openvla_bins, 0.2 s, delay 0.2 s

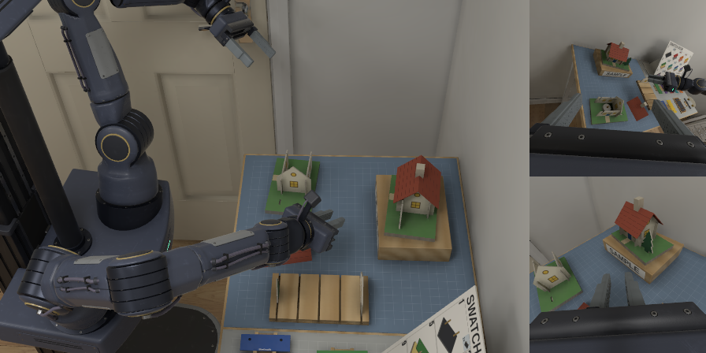R 147 91 1524, 61 -15 78, 73 49 -47, 22. L -13 -284 1678, 68 73 -7, -43 31 -84, 110. Base. Camera 2136, -6 -68 -74

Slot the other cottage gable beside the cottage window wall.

137 145 113 126 110 104 50 128 128 128 128 128 128 255 128 128 128
